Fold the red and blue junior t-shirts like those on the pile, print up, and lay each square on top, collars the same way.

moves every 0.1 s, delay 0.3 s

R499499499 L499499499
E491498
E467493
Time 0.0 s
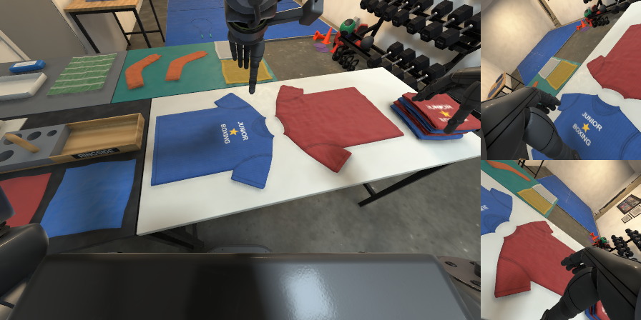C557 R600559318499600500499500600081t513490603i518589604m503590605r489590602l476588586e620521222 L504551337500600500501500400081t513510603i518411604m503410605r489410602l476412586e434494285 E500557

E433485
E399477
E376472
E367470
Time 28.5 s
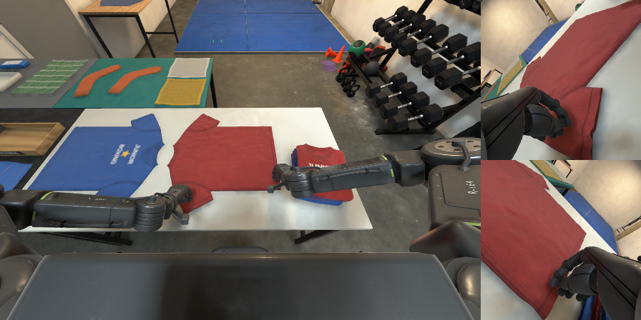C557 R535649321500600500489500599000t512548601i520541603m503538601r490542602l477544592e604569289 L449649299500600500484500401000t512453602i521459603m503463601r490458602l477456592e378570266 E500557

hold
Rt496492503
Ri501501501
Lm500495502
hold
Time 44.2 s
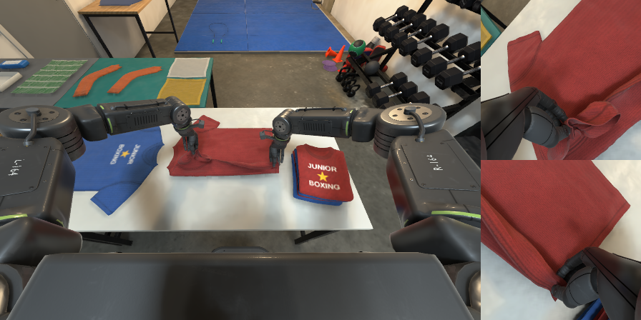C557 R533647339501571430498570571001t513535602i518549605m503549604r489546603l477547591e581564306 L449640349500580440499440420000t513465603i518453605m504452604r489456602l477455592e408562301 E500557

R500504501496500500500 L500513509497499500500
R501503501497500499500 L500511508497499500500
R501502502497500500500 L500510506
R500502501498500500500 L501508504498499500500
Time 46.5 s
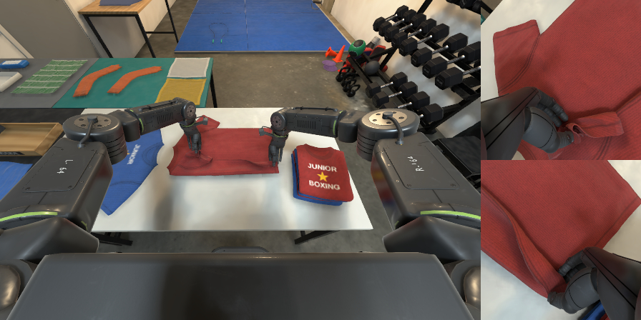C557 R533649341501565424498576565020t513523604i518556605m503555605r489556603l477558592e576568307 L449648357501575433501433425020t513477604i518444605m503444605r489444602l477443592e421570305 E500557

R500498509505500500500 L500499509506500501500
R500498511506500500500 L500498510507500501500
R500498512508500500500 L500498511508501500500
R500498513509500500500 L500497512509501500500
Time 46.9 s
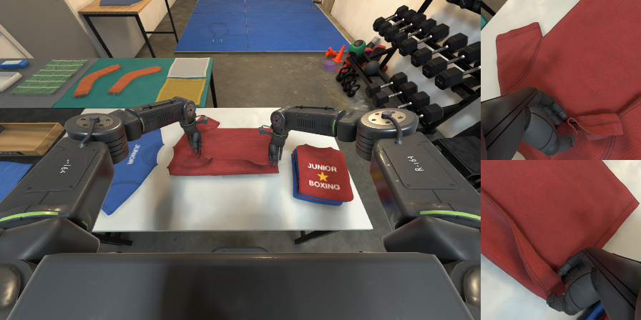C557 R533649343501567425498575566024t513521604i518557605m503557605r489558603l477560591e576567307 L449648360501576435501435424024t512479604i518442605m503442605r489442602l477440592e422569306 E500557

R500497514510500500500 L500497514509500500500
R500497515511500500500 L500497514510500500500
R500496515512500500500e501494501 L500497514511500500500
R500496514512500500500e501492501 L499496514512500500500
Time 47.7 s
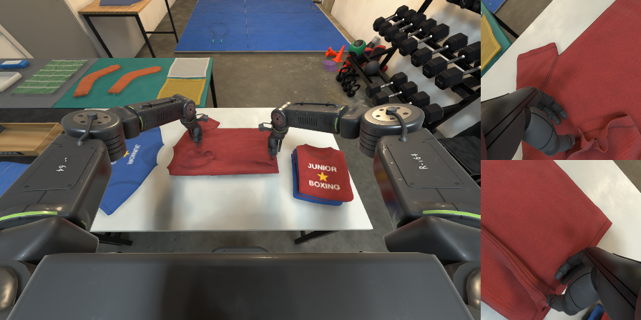C557 R533648353501581441498559581024t513521604i518557605m503558605r489558603l477560591e577564307 L449647370500588453501453412024t512479604i518442605m503442605r489442602l477440592e420568306 E500557

R499487512515500501500t500497500i500502500m500502500l500502500 L500488511512500500500t500503500i500497500m500497500r500497500l500498500
R500486511515500501500t500496500i500503500m500503500r500503500l500503500 L500487510512500500500t500503500i500497500m500497500r500497500l500497500
R500485509515500500500t500497500 L500486510512500500500
R500485508515500500500t500496500i500504500m500504500r500504500l500504500 L500486509512500500500t500503500i500497500m500497500r500497500l500497500
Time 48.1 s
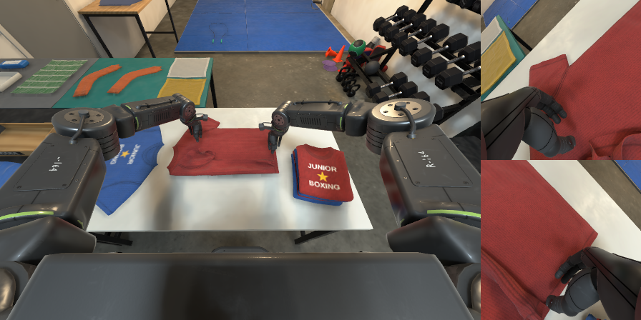C557 R533645359501589455498545589029t512519604i518560605m503560605r489561603l477562592e580561307 L449645375500594466501466406029t512482604i518439605m503440605r489439602l477437592e418566305 E500557

R500485507514500500500t500498500i500502500m500502500r500502500l500502500 L500486508511500500500e494490498
R500486507513500500500t500497500i500504500m500503500r500504500l500504500 L500486506510500500500t500504500i500497500m500497500r500497500l500497500
R500487505511500500500i500502500r500502500l500502500 L500487505509500500500
R500489504510500500500t500497500i500503500m500503500r500503500l500503500 L500489504508500500500t500503500i500497500m500497500r500497500l500497500
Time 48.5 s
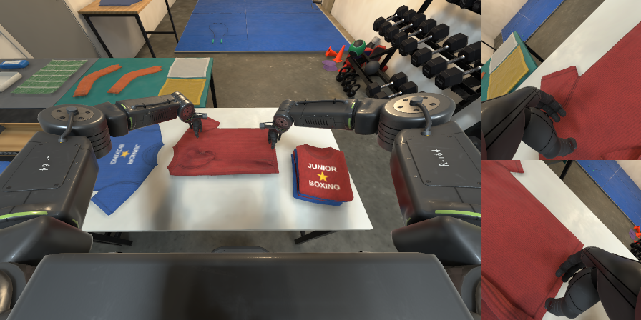C557 R533641363501596471498529596036t512515604i518564605m503564605r489564603l477566592e583557306 L449641379500598478501478402036t512485604i518436605m503436605r489436602l477434592e414563304 E500557

R500490503508500501500e503494499 L500490503507500500500
hold
R500496500
R500499499501500500500
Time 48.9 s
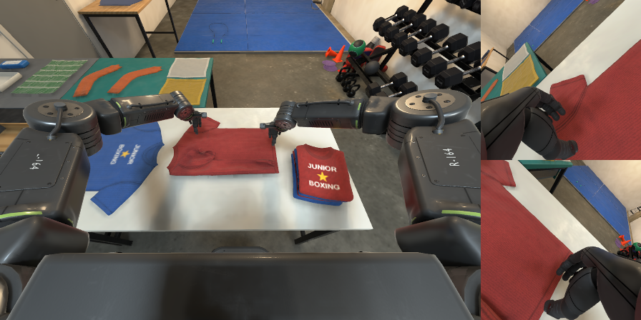C557 R533637365500599483498517599042t512512604i518567605m503567605r489567603l477569592e585555305 L449637381500599489501489401042t512488604i518433605m503433605r489433602l477431592e412560304 E500557

R500499499 L500499499
hold
hold
B503500500
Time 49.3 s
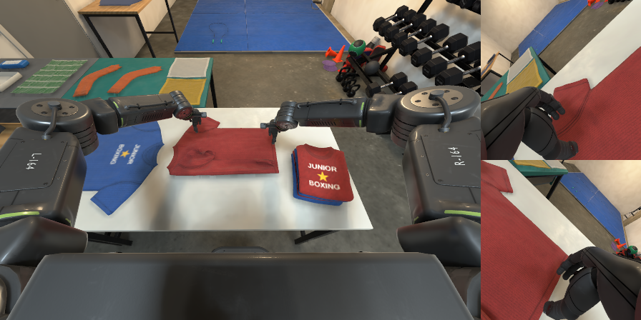C557 R533636366500599486498514599043t512511604i518567605m503568605r489568603l477570592e585554305 L449636382500600491501491400044t512489604i518432605m503432605r489432602l477430592e412560303 E500557

B512500501
B524500501
B535500502
B542500502
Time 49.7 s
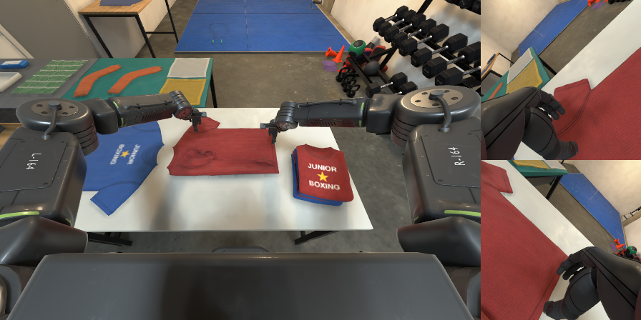C557 R533636366500599487498513599044t512511604i518567605m503568605r489568603l477570592e585554306 L449636383500600492501492400044t512489604i518432605m503432605r489432602l477430592e412560305 E500557

B543501502
B539501502
B530500502
B518500501
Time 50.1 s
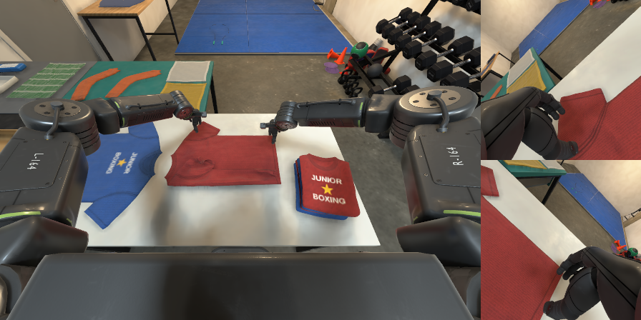C557 R533637366500599486498514599044t512511604i518567605m503568605r489568603l477570592e585554304 L449637382500600491501491400044t512489604i518432605m503432605r489432602l477430592e412560303 E500557

hold
hold
hold
hold
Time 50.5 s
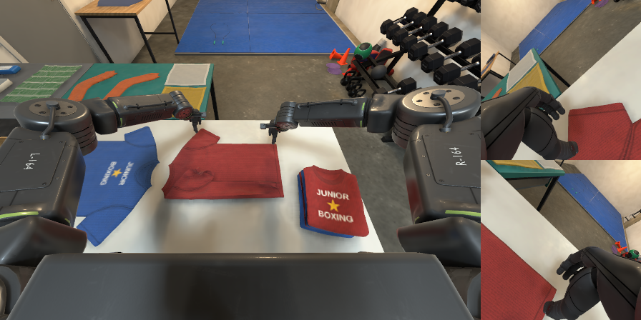C557 R533636365500599486498514599044t512511604i518567605m503568605r489568603l477570592e586554303 L449636381500600491501491400044t512489604i518432605m503432605r489432602l477430592e411559302 E500557

hold
hold
hold
hold
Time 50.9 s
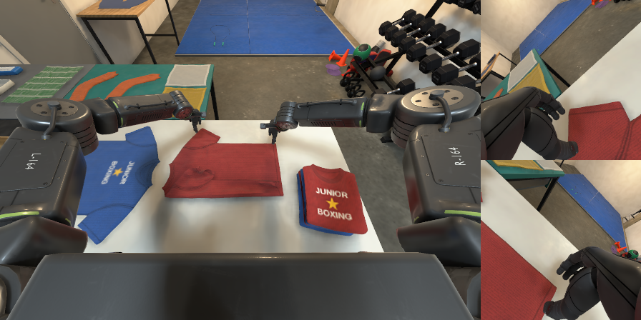C557 R533636366500599486498514599044t512511604i518567605m503568605r489568603l477570592e585554305 L449636382500600491501491400044t512489604i518432605m503432605r489432602l477430592e412560304 E500557

R501501498501500500500 L500501499501500500500
R501505499502500500500t500501500i500499500m500499500r500499500l500499500 L500505502t501499500i500501500m500501500r500501500l500501500
R502509499503500500500 L500509504502500500500
R503512499504500500500m501500500l500499500 L500512506502500500500r500502500
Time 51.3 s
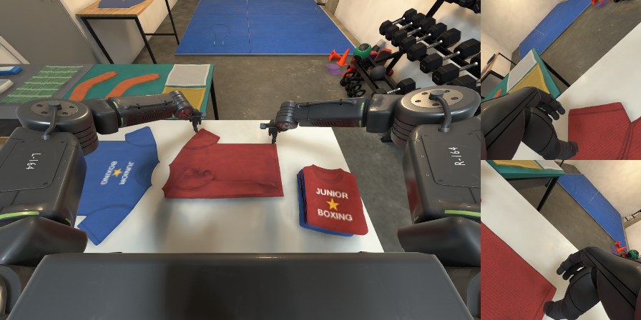C557 R533636366500599487498513599044t512511604i518567605m503568605r489568603l477570592e585554305 L449636382500600491501491400044t512489604i518432605m503432605r489432602l477430592e412560303 E500557

R503514498504501500500i500499500m500499500 L499513506503500500500i500501500m500501500r500501500l500501500
R504515498505501500500m500499500r500498500l500499500 L499514507503500500500r500501500
R504516498505501500500t501505500i500497500 L499515507504500500500t500495500i500503500m500502500r500501500
R504516498505501500500t500502500i500498500m500498500l500498500 L499516508504500500500t500498500i500502500
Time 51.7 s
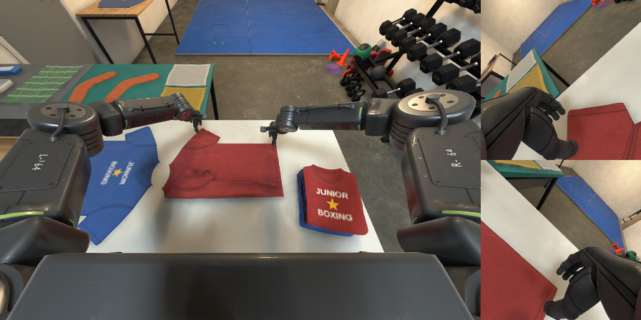C557 R534640366500600490498510599042t512512604i518566605m504567605r489567603l477569592e586557304 L449640384500600493501493400042t513488604i518433605m503433605r489433602l477432592e414563304 E500557

R503515499505500500500t500504500i500498500 L499515507504500500500t500496500i500502500r500501500l500501500
R503514498505500500500t500499500 L499514506503500500500t500501500r500501500
R502512498504500500500 L500511505503500500500t500501500l500501500
R502510498504500500500t500499500 L500509504
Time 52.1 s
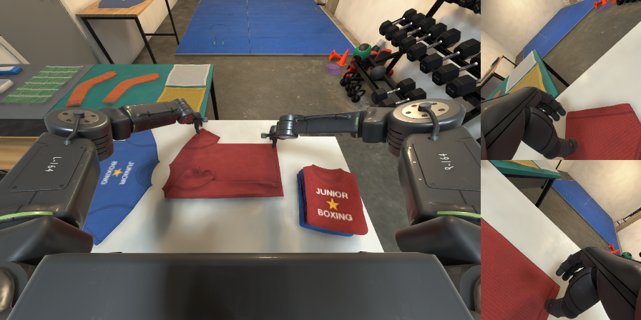C557 R535645366500600496499504600037t513515604i518564605m503565605r489565603l476567592e586561304 L448645387500600497501497400037t513485604i518435605m503435605r489434602l477432592e417567305 E500557

L500505502502500500500
L500503500
R500500499
hold
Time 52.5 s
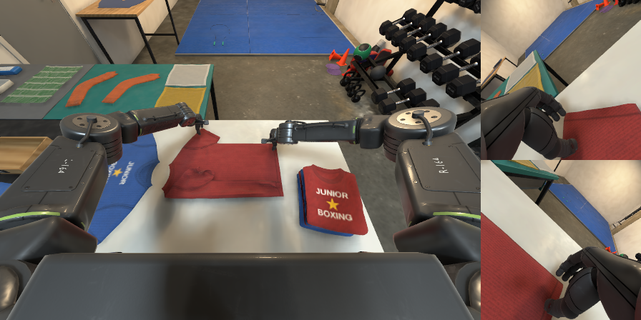C557 R536649366500600500499500600037t512514604i518564605m503565605r489565603l476567592e587564303 L448649389500600500501500400037t513486604i518436605m503435605r489435602l477433592e420570305 E500557

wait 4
L500498498
hold
hold
hold
R500501499e495500503 L500501498
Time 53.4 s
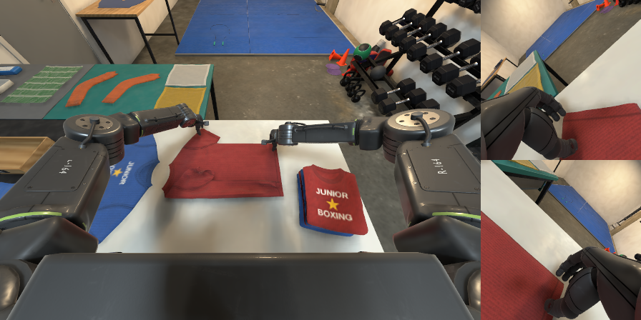C557 R536649366500600500499500600037t512514604i518564605m503565605r489565603l476567592e587565303 L448649389500600500501500400038t513486604i518436605m503435605r489435602l477433592e420570305 E500557

R500504499e496500502 L500504498
R501507499 L500507499
R501509499 L500508499
R501509499 L500509500
R500509500 L501510499
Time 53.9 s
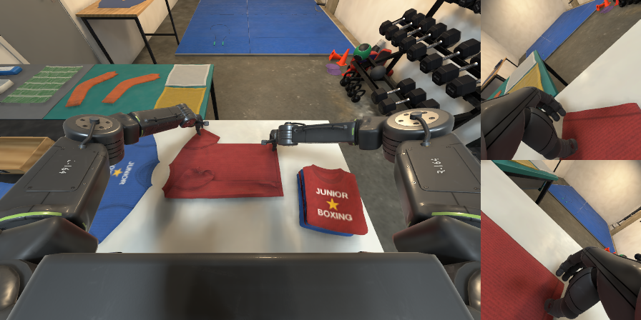C557 R536650366500600500499500600037t512514604i518564605m503565605r489565603l476567592e586565303 L448650389500600500501500400038t513486604i518436605m503435605r489435602l477433592e420571305 E500557

R500509500 L500509499
R500507499 L501507499
R500504499
hold
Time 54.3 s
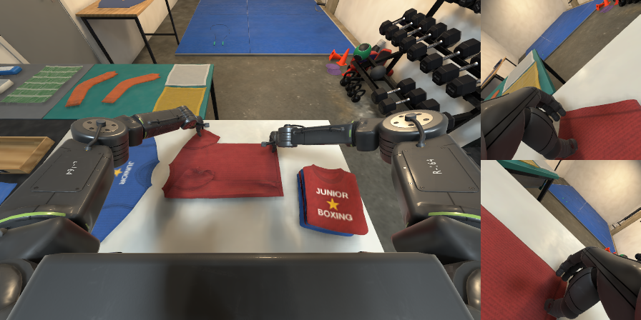C557 R536653366500600500499500600037t512514604i518564605m503565605r489565603l476567592e585567303 L448653390500600500501500400038t513486604i518436605m503435605r489435602l477433592e422574305 E500557

hold
hold
R500501498t500502500i500498500r500495499l500495500 L500500498t500499500i500501500m500501500r500504500l500504500
Rt501507499i500496499m500498499r500493499l500494500 L500500497t500494500i500504500m500502500r500507500l500507500
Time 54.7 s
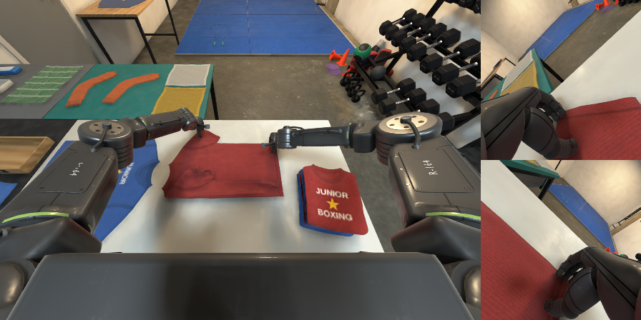C557 R536654367500600500499500600037t512514604i518564605m503564605r489565603l476567592e585567304 L448654390500600500501500400037t513486604i518436605m503435605r489435602l477433592e423574305 E500557

R501501497t501512498i500494499m500497499 Lt501489499i500506499m500503499
R501501497t501512498i500494499m500497500l501497500 L500500496t501488498i500507499m500504499
Rt501509498i500495499m500497500r500497500l501497500 Lt501489498i500506499m500505499r500503500l500503500
R500500497t500506499i500496499m500497500r500497500l500497500 L500500496i500505500r500504500l500504500
R500500497t500504500i500496500m500497500r500497500l500497500 Lt500495499i500504500m500504500
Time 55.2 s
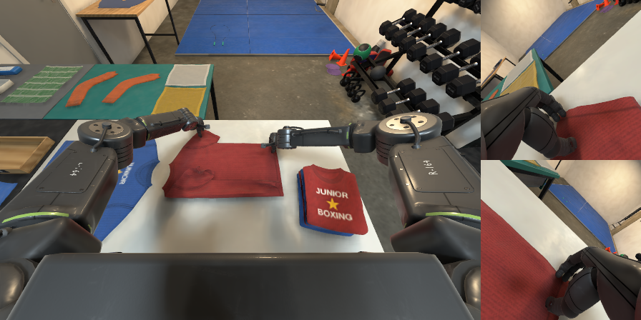C557 R536654366500600500499500600027t513522603i518559605m503562604r489559602l476561592e585567303 L448654390500600500501500400028t513480604i518440605m503438605r489441602l477439592e423574305 E500557

R500500496t500503500m500497500r500497500l500497500 L500500496t500496499i500504499m500503500r500504500l500504500
Rt500503500i500497500m500497500r500497500l500497500 L500500496t500496499i499504499m500504500r500503500l500503500
R500500497t500504499i500496499m500497500r500497500l500497500 L500500496r500503500l500503500
R500500497t500504499m500497500r500497500l500497500 L500499496t500497500i500502500l500502500
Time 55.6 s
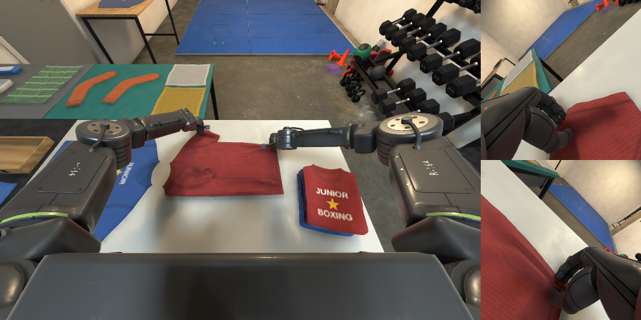C557 R536654365500600500499499600015t514529602i518555604m504558604r489556602l477558592e586567303 L448654389500600500501500400014t514471602i518446605m503443604r489445602l477443592e422574305 E500557

R500500497i500497500 L500499496i500502500m500502500r500502500l500502500
R500500497i500497500r500498500l500498500 L500499496t500498500i500502500r500502500l500502500
R500500497t500503500m500499500r500498500l500498500 Lt500497500i500503500m500502500r500503500l500503500
R500500496i500497499m500498500 L500499496m500502500
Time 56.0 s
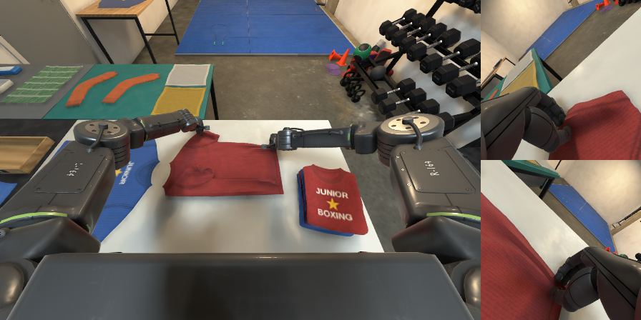C557 R536654365500600500499500600009t514532602i518552604m504555604r489552602l477554592e586568303 L448655388500600500501500400007t514468602i517449604m503446604r489448602l476447592e421574304 E500557

Rr500498500l500498500 Lt500497499i500503500m500502500r500502500
R500500497t500503499i499496499m500498500r500498500 L500499496t500497499m500503500r500502500l501502500
R500500497t500504499m500498500l500498500 Lt500497499i500503499r500502500l501502500e502498501
R500500497 L500500496t500497499i500503499m500502500r500502500l500502500
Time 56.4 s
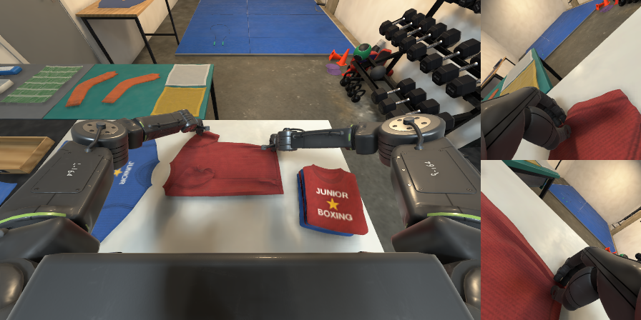C557 R536654364500600500499500600006t514533602i518551604m504553604r489550602l477552592e587568303 L448654388500600500501500400003t514466602i517451604m504448604r489451602l476450592e420574304 E500557

R500500497i500496499r500499500 Lt500496499i500504499r500502500l500502500
R500500497t500504499i500495499m500498500r500498500l500499500 L500499496m500501500
R500500497 L500499496
R500500497 L500500496t500496499m500502500r500501500
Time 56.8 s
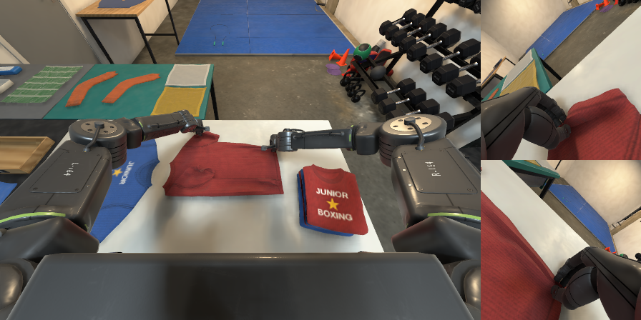C557 R536655363500600500499500600005t514534602i517550604m504552604r489549602l477550592e587568302 L448655387500600500501500400001t514465602i517452604m504451604r489453603l477452592e420573304 E500557

R500501497t500505499i500495499m500498500r500499500l500499500 Lt500495499i500504499l500501500
R500501497t500505498 L500500497
Rt500506498i500494498m500498499r500499500l500499500 Li500505498m500502499r500501500l500502500
Rm500497499r500498500l501498500 Lt500494498r500502500
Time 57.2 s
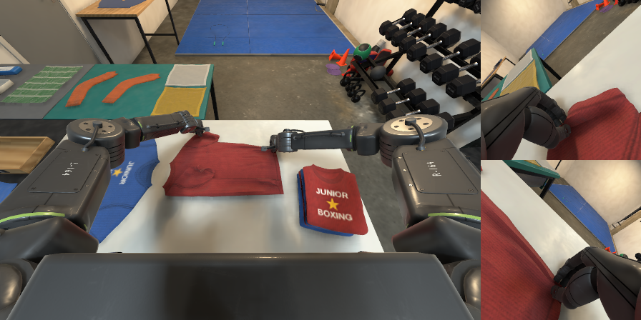C557 R536654363500600500499500600004t513534603i517550605m504551605r489547602l476549592e587568302 L448655387500600500501500400000t514465602i518452604m504452604r489455603l477453592e419573304 E500557

L500499498i499506498
R500499498 L501497497
R500497497501500500500 L501494495501500500500
R500495496502500500500 L500490492
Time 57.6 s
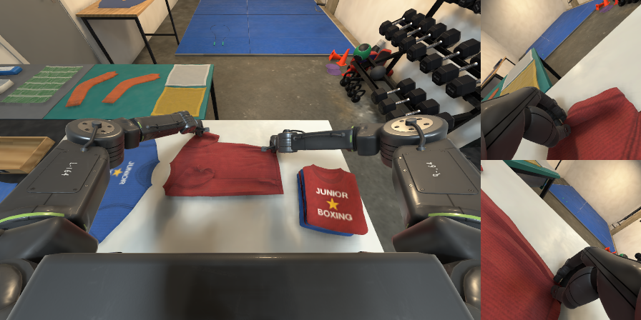C557 R536654363500600501499499600003t513534603i517550605m504550605r489546602l477547592e587568302 L448655386500600500501500400000t514464603i518452604m503453604r489456603l477455592e419573304 E500557

R501493495503500500500 L499487490502500500500
R501491495504501500500 L500484489502500500500
R500490494504501500500 L500483488503500500500
R500490495504500500500 L501483489
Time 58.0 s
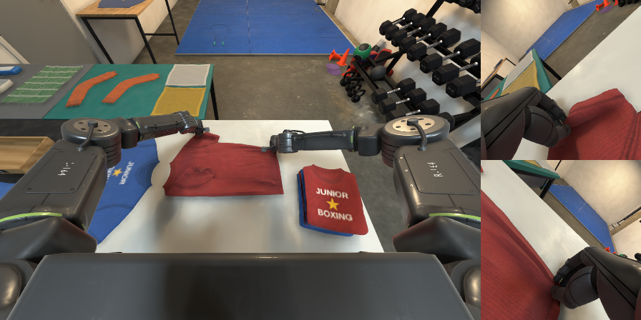C557 R536654362500600502499498600003t513534603i517549605m503549605r489545602l477546592e588567301 L448653385500600501501501400000t513465603i517452605m503453604r489457603l477455592e416571303 E500557

R500491495504500500500i500494499 L500485489502500500500
R500492495e503496499 L500487491
R500494496503500500500t500507498e501497500 L500489492501500500500
R500496497i499494498 L500493494
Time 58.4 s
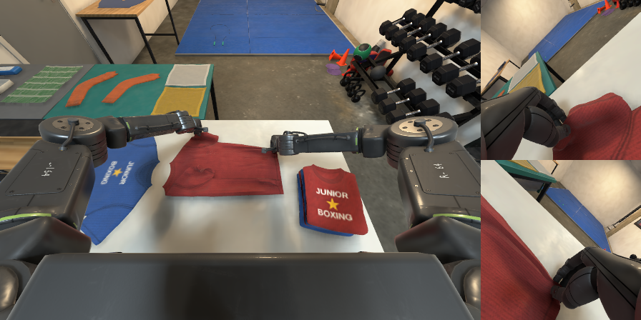C557 R536651360500600506500494600003t513534603i517549605m503549605r489545602l477546592e591567300 L448648382500600504501504400000t513465603i517452605m503453604r489457603l477455592e410568301 E500557

Ri499494498r500499500l500499500
Rt500508497m500497499
Ri500493498
L500499499
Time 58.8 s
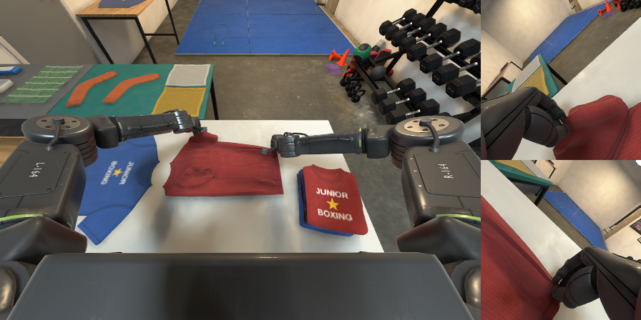C557 R536649360500600509500491600003t513534603i517549605m504549605r489545602l477546592e591566300 L448645380500600505501505400000t513465603i517452605m503453604r489457603l477455592e408566300 E500557

hold
Rr500499500
L500498498501500500500
R500498498501500500500 L500495496
R500497498 L500492493502500500500
R500496497502500500500 L500489491502500500500e492493496
R500496497503500500500 L500487490503500500500e492492497
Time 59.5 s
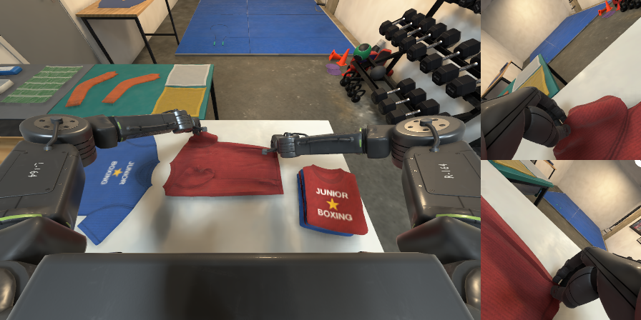C557 R536649360500600509500491600003t513534603i518549606m503549605r489543602l477545592e592566300 L448644379500600505501505400000t513465603i517452605m503453604r489457603l477455592e407566300 E500557

R500496497503500500500 L500486489
R500496496503500500500 L500485487503500500500
R500496496503500500500 L500484486503501500500
R500495496504500500500 L500483485504500500500
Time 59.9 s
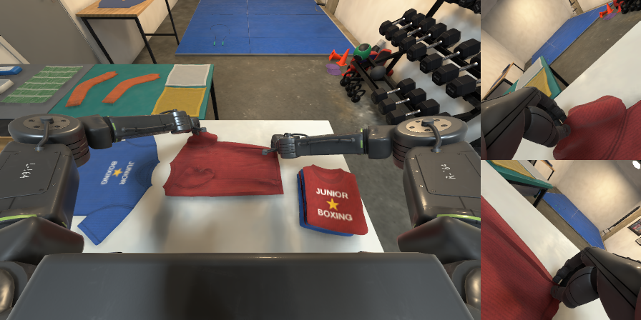C557 R536648359500599512500488599003t513534603i518549606m503549605r489543602l477545592e592566299 L448641377500600508501508400000t513465603i517452605m503453604r489457603l477455592e404564298 E500557

R500495496504500500500 L500484485504500500500
R501496496504500500500 L500484483504500500500
R500496495504500500500 L501484482504500500500m500502500
R500497495505500500500 L501485481504500499500
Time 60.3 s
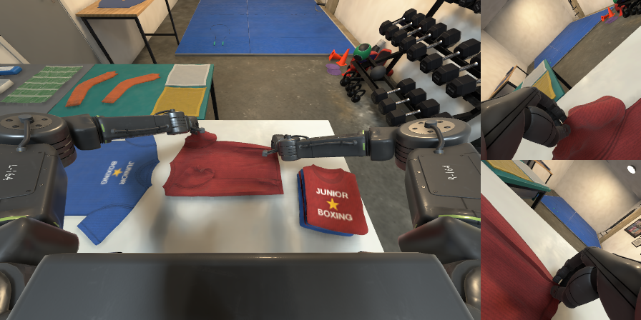C557 R536647358500599515500485599003t513534603i518549606m503549605r489543602l477545592e594567298 L448636373500599512501512401000t513465603i517452605m503453604r489457603l477455592e399562295 E500557

R500497495505500500500 L500485481505500499500
R500497494505500500500 L500486480505501500500l500501500
R500497494505500500500 L500486479505500500500
R500498494505500500500 L500486478505500500500
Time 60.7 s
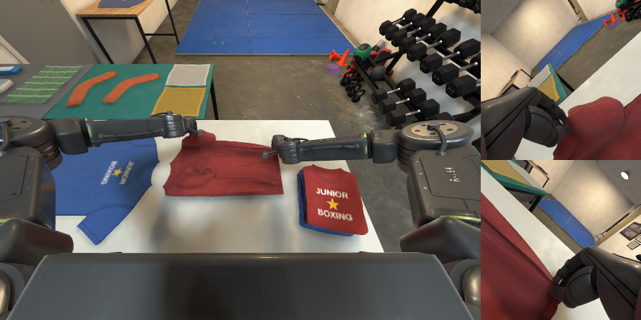C557 R536646357500598520500480598003t513534603i518549606m503549605r489543602l477545592e595568297 L448631368500599516501516401000t513465603i517452605m503453605r489457603l477455592e394561291 E500557

R501498494505500500500 L501486477506500500500e488497488
R501498493505500500500 L501488477506500500500
R501498493505500500500 L500489476506500500500
R500499493506500500500 L500493476506500500500
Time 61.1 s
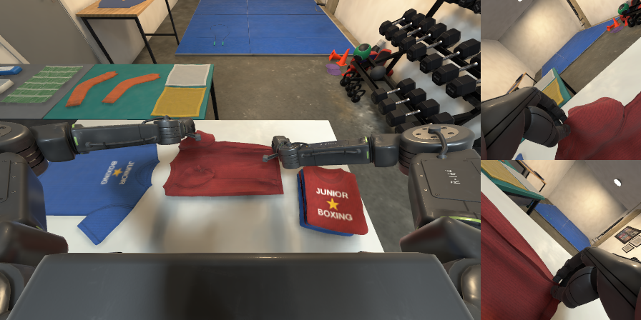C557 R536645356500597525500475597002t513534603i518549606m503549605r489543602l477545592e596569296 L448626361500597522501522403000t513464603i517452605m503454605r489457603l477456592e390560287 E500557

R500500493506500500500 L500496475506500500500
R500500493506500500500 L500500475506500500500
R500500493506500500500 L501504475507500500500
R500501493505500500500 L500509475507500500500
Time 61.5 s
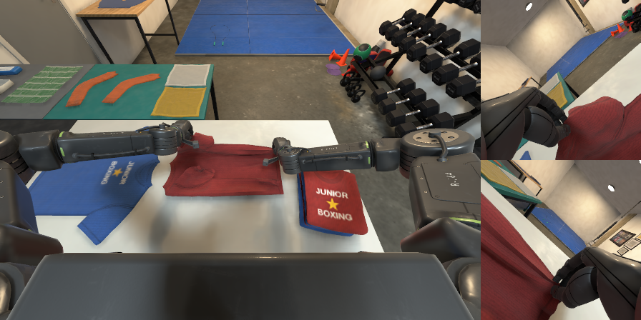C557 R536645354500595531500469595002t513534603i518549606m503549605r489543602l477545592e597571295 L448623354500596529501529404000t513464603i517452605m503454605r489457603l477456592e386561283 E500557

R500503493505500500500 L500512474507500500500e496511491
R500503493505500500500 L500515474507500500500
R500504493505500500500 L501516475507500500500
R500504493505500500500 L501517476506500500500
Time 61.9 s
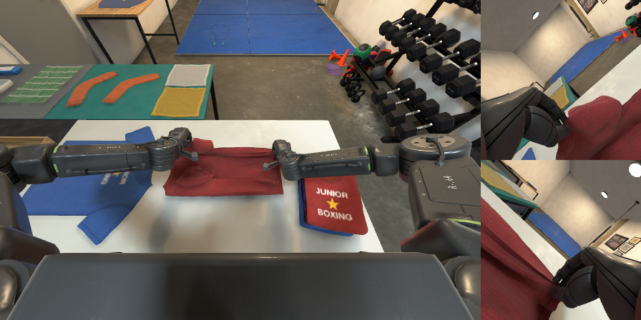C557 R536645353500593537500463593002t513534603i518549606m503549605r489543602l477545592e598573294 L448625346500593537501537407000t513464603i517452605m503454605r489457603l477456592e384565279 E500557

R500504494505500500500 L501517477506500500500
R500504494505500500500 L500517478505500500500
R501504495505500500500e498504500 L500517478505500500500
R501503495504500500500 L500517479505500500500i500507498
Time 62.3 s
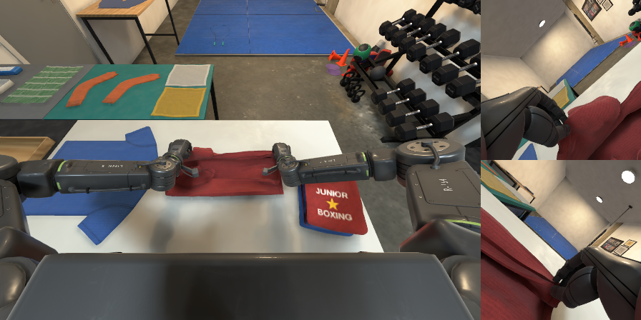C557 R536646351500591542500458591002t513534603i518548606m503549605r489543602l477545592e597576293 L448630339500590543501543410000t513464603i517452605m503453605r489457603l477456592e383569276 E500557

R501503495504500500500 L501517480505500500500e501518492
R500503495504500500500 L501517482505500500500r500501500e501520490
R500504495e500509496 L501517483504500500500t500493498m500502499e500521487
R500504496503500500500e501511494 L500516484503500500500e500520485
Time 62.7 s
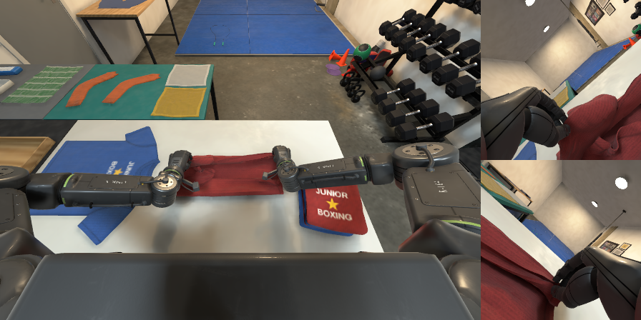C557 R536648350500588547500453588002t513534603i518548605m503549605r489543602l477545592e597577293 L448636332500587549501549413000t513464603i517452605m503453605r489457603l477456592e383574274 E500557

R500503497503500500500e502512493 L500516486503500500500e500519485
R500503497503500500500e501510494 L500515487503500500500l500501500e501517486
R500502497503500500500 L500514488503500500500e501515488
R500503497 L500512489503500500500e502513490
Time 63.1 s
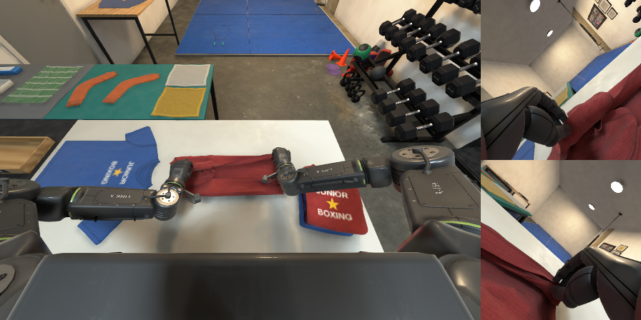C557 R536649348500587550500450587002t513534603i518548605m503549605r489543602l477545592e597580291 L449641327500585552501552415000t513464603i518452605m503454605r489458603l477456592e384581269 E500557

R500502497502500501500e501507496 L500511491r500501500e501511491
Re501506495 L500508493e501509493
R501501498 L500505495
hold
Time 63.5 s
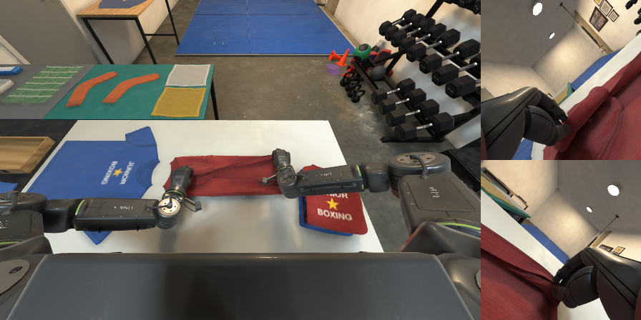C557 R536650348500585552500448585002t513534603i518548605m503549605r489543602l477545592e597583290 L449646324500583555501555417000t513464603i518452605m503454605r489458603l477457592e384586266 E500557

hold
hold
hold
hold
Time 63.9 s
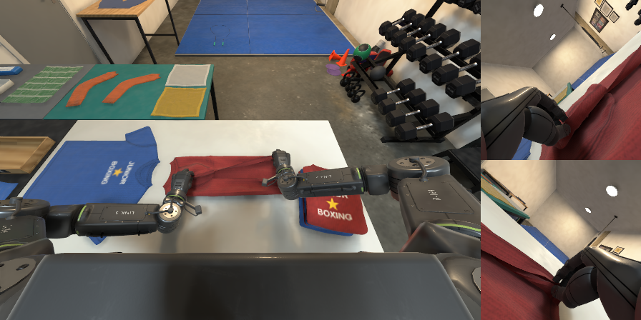C557 R536650348499585553500447585002t513534603i518548605m503549605r489543602l477545592e598584289 L449648322500583556501556417000t513464603i518452605m503454605r489459603l477457592e384587264 E500557

L500499500
hold
L500500500
L500500500
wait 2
Lm500502499
